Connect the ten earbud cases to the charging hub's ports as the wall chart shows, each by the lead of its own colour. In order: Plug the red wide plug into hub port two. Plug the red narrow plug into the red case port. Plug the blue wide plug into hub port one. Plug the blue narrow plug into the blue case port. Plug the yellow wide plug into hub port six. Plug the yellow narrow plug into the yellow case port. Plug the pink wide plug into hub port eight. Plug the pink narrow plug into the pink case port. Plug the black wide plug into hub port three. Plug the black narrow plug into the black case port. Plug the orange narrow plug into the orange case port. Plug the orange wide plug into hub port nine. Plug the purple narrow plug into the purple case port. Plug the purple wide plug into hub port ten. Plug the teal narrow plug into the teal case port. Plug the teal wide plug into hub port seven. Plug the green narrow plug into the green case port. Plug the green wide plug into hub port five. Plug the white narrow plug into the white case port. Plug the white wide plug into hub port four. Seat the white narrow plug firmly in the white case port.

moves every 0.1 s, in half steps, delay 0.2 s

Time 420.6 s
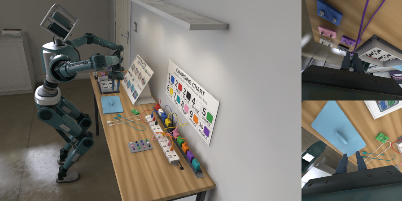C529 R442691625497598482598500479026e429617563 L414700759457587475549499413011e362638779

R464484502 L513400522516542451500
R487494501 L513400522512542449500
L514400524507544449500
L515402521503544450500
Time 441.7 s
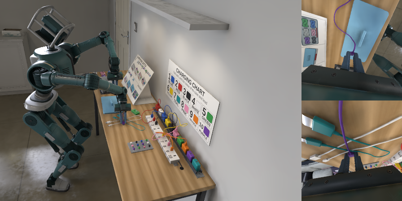C529 R468727569512579440598501520016e423643550 L443701644500600500405500469011e416621711

R491388501543500510500 L473422537472500491500
R490378499551500512500 L472416539468500489500
R489376502551500512500 L472418539469500490500
R488374503550500510500 L475426536475500494500e427512573
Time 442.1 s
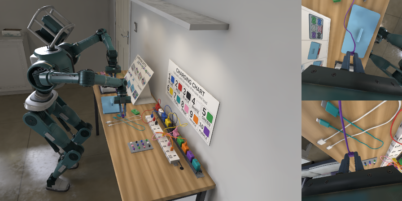C529 R466706569509591460598500520016e415631534 L439687651506599484405501469011e403620730

R486378504545500510500 L480440530484500496500e443508549
R488388503536500509500 L488464516491500496500e467504526
R489410502522500506500
R494448501511500503500 L500500500
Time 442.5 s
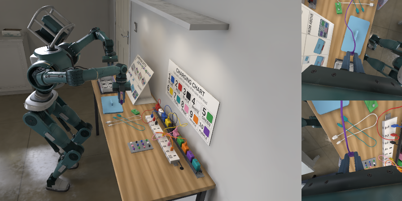C529 R463680570502600493598499521016e406625522 L434672658511594468405501469011e390622741

R498482501
hold
hold
hold
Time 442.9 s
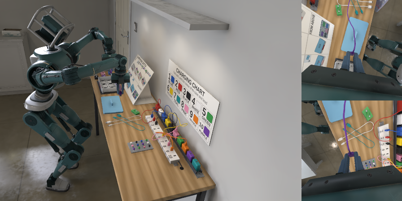C529 R462671570500600500598500521016e405623522 L433672658511594468405501469011e390622741

hold
hold
R501502497
hold
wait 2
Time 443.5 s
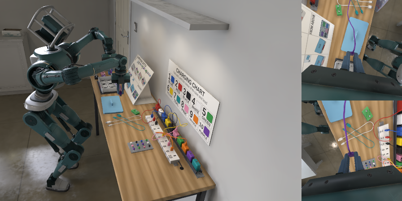C529 R462671570500600500598500521016e405623522 L433672658511594468405501469011e390622741

hold
B501499500
B502496500
R500500500 B504493500
B506490500
B508487500
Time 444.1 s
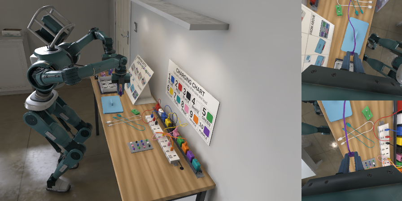C529 R463671569500600500598500521016e406623520 L434672657511594468405501469011e391622740

B510483500
B512480500
B513478500
B514476499
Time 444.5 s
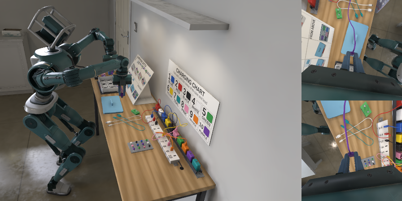C529 R466671563500600500598500521016e410623513 L437672651511594468405501469011e395622733

B516473499
B517471499
B518469500
B519467500
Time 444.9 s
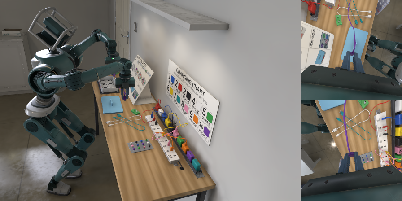C529 R472671552500600500598500521016e416623502 L443672640511594468405501469011e401622722

B521465500
B522463499
B522462499
B523461499
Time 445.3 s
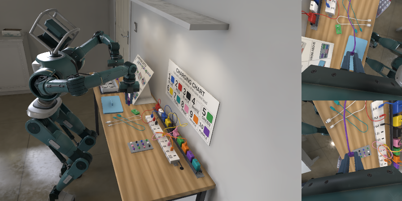C529 R480671538500600500598500521016e424623487 L451672626511594468405501469011e410622707

B524460500
B524459500
B524459499
B524458499
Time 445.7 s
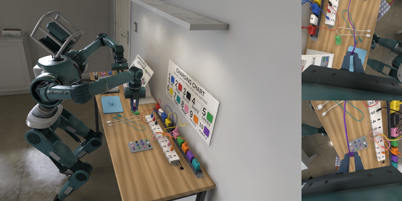C529 R489671521500600500598500520016e433623470 L461672609511594468405501469011e419622690

B524459499
B524459500
B524460499
B524460499
